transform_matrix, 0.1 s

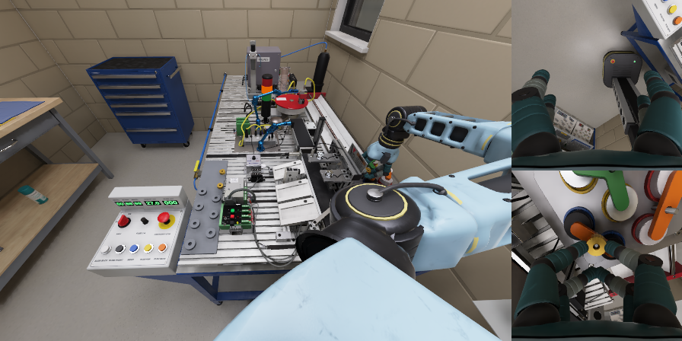R 111 -663 109, -1 0 -100, -93 -37 1, 17, tips 19 -17 130, 19 16 131, -19 4 126, -19 -6 127. L 379 300 305, 0 0 -100, 0 -100 0, 112, tips 19 66 131, 19 -66 131, -19 -66 131, -19 66 131. Base. Head -46 46. Camera 108 -59 571, 49 -50 -72, -72 -70 0
right matrix: 0.367 -0.930 -0.008 0.111 -0.930 -0.367 0.003 -0.663 -0.005 0.006 -1.000 0.109; gripper: 0.017; thumb: 0.019 -0.017 0.130; index: 0.019 0.016 0.131; middle: -0.019 0.004 0.126; ring: -0.019 -0.006 0.127
left matrix: 1.000 0.000 -0.002 0.379 0.000 -1.000 0.001 0.300 -0.002 -0.001 -1.000 0.305; gripper: 0.112; thumb: 0.019 0.066 0.131; index: 0.019 -0.066 0.131; middle: -0.019 -0.066 0.131; ring: -0.019 0.066 0.131
base: 0.000 0.000 0.000
head: -0.799 0.800

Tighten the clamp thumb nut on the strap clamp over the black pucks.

right matrix: 0.026 -1.000 -0.002 0.117 -1.000 -0.026 -0.002 -0.661 0.002 0.002 -1.000 0.109; gripper: 0.002; thumb: 0.019 0.011 0.115; index: 0.019 -0.026 0.102; middle: -0.019 -0.022 0.106; ring: -0.019 0.021 0.106
left matrix: 1.000 0.000 -0.001 0.379 0.000 -1.000 0.001 0.300 -0.001 -0.001 -1.000 0.304
